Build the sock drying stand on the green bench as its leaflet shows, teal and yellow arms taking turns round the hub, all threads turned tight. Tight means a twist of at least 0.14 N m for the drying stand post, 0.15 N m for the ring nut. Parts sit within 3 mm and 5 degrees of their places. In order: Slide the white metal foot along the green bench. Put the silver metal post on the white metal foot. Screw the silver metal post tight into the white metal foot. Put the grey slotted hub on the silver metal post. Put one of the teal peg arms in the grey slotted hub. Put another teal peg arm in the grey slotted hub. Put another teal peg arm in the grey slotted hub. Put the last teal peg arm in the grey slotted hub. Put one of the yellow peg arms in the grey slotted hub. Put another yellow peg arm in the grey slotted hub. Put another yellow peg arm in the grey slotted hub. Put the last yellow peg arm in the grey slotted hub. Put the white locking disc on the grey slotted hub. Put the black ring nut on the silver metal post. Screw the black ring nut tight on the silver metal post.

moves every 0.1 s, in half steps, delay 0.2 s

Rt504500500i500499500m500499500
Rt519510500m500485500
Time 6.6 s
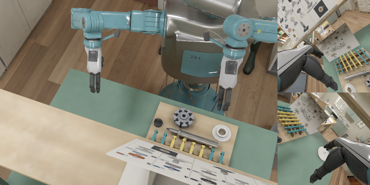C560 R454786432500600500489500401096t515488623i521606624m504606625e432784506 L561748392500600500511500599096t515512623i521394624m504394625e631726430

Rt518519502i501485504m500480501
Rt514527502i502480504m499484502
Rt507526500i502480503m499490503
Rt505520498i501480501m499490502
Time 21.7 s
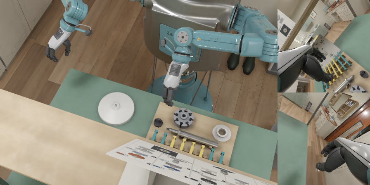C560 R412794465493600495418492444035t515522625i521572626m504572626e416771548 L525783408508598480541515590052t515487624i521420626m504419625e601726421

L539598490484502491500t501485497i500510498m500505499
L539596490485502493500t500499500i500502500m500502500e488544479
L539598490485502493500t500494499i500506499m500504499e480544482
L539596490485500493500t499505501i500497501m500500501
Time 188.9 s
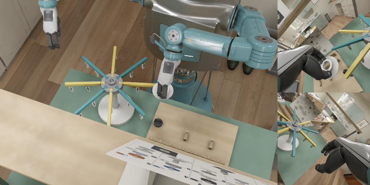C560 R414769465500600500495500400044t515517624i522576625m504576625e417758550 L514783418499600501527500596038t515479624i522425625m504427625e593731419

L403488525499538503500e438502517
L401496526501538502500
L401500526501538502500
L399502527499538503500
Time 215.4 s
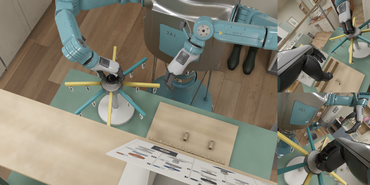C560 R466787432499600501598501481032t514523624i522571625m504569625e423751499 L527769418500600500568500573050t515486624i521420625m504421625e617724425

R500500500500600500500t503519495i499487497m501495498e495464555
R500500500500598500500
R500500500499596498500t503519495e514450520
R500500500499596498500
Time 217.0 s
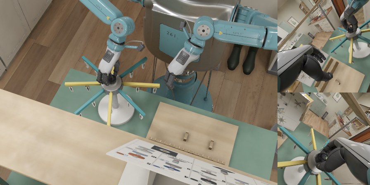C560 R466787432500600499431500427032t515523624i522571625m504569625e434724504 L527769419500600500568500573050t515486624i521420625m504421625e617724424

R500500500501610502500e574490430
R500500500501610502500
R500500500501604502500
R499500498500588500500
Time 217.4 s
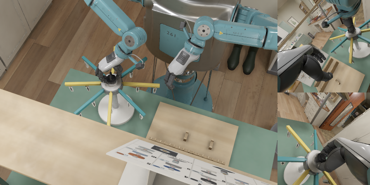C560 R466787432500600499400500492032t515522624i521570625m504568624e448720490 L527769418500600500568500573050t515486624i521420625m504421625e617724424

R499500498502564499500e528510471
R500500500502532499500
hold
R498500501500502500500
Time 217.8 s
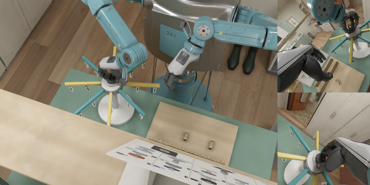C560 R466787432500600499415500552032t515523624i521570625m504568624e457722481 L527769418500600500568500573050t515486624i521420625m504421625e617724425

hold
hold
R497500499502498499500t503512497i499493498m500498499
R497500499502494499500t500502500i500499500m500499500
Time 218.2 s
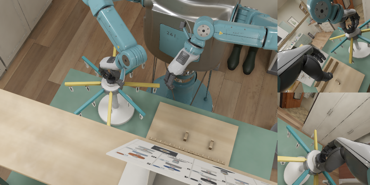C560 R466787432500600499417500556032t515523624i521570625m504568624e457722480 L527769418500600500568500573050t515486624i521420625m504421625e617724424

R499500498500492500500t500499500i500501500m500501500
R500500500500486500500t500499500i500502500m500502500
R500500500502468499500t500499500i500502500m500503500
R500500500502448499500t500498500i500503500m500503500
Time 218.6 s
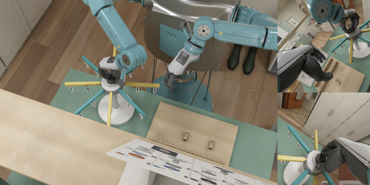C560 R466787432500600499415500553034t514521624i521571625m504569625e457722481 L527769418500600500568500573050t515486624i521420625m504421625e617724424

R500500500500426500500t500495500i500504500m500507500
R498500501500410500500i500504500
R498500501500402500500t501498500e447494558
R500500500500400500500m500501501
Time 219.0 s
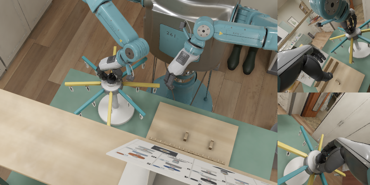C560 R466787432500600500402500519041t515518624i521575625m504573625e453720485 L527769418500600500568500573050t515486624i521420625m504421625e617724424

R502500499499400498500
R502500499499400498500e428530569
R500500500500400500500
R500500500500402500500
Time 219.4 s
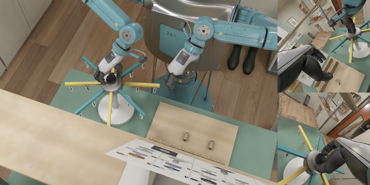C560 R466787432500600500414500448046t515516624i521577625m504577625e440722498 L527769418500600500568500573050t515486624i521420625m504421625e617724424

R500500500502402499500e442554562
R497500499501400497500
R499500498499402498500
R499500498499404498500
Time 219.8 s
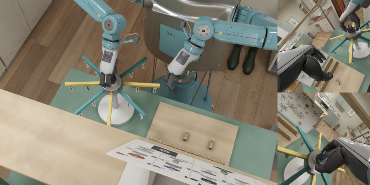C560 R466787432500600500472500404046t515516624i521577625m504577626e426731512 L527769418500600500568500573050t515486624i521420625m504421625e617724424

R499500498500406500500
R499502498500406500500
R500502500500402500500
R500500500500400500500
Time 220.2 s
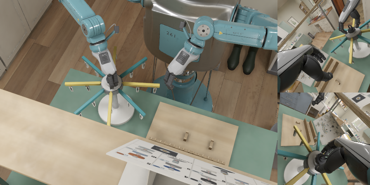C560 R466787432500600500541500409046t515516624i521577625m504577626e420743516 L527769418500600500568500573050t515486624i521420625m504421625e617724424

R500500500500400500500
R502502499500400500500
R502502499500398500500e537508416
R501500502501400502500
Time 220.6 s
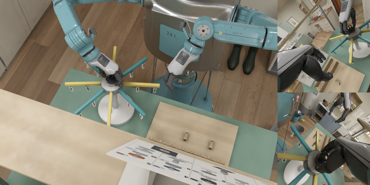C560 R466787432500600500595500468046t515516624i521577625m504577626e423751501 L527769418500600500568500573050t515486624i521420625m504421625e616724425

R501500502501412502500
R500502500501430502500e541496444
R500502500501458502500
R500500500501484502500
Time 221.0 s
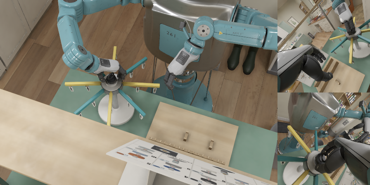C560 R466787432501600500596499528046t515516624i521577625m504577626e429752488 L527769418500600500568500573050t515486624i521420625m504421625e616724425

hold
hold
R500500500501502502500t500502500i500499500m500498500
R500500500501504502500t500508500i500493500m500494500
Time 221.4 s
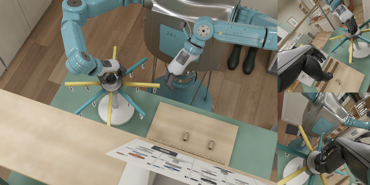C560 R466787432501600500589499546046t515516624i521577625m504577626e433751484 L527769418500600500568500573050t515486624i521420625m504421625e617724424

R500500500500508500500t500511500i500489500
R500500500500510500500t500505500i500495500m500494500
R500500500500512500500t500498500i499500500m500494500
R500500500500518500500t501507498i500496499m500498499e489492517
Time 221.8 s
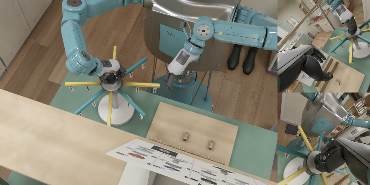C560 R466787432500600501590500543036t515521625i521572625m504572626e432751485 L527769418500600500568500573050t515486624i521420625m504421625e617724424

R500500500500538500500t502515497i500490498m500497499
R500500500500562500500t502519496i500489497m500497498
R500500500500584500500t502514497i499491498m500497499
R500500500498600501500t502516497i499490498e457488586
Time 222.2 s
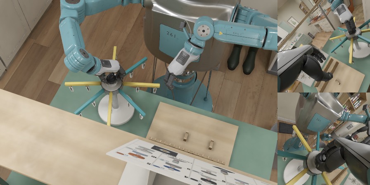C560 R467787432500600501596500527033t515522624i521571625m504569625e430750488 L527769418500600500568500573050t515486624i521420625m504421625e617724424

R500498500498608501500t503517496i499489498m500496499
R498498501499608498500t503519495i499487497
R500500500499602498500e485474569
R500500500499598498500e500454553
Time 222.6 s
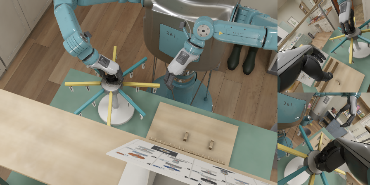C560 R466787432499600501591501459032t515522624i521570625m504569625e422748505 L527769419500600500568500573050t515486624i521420625m504421625e617724424

R500500500500594500500
R500500500500592500500
R502500499500592500500e523448500
R500500500500596500500
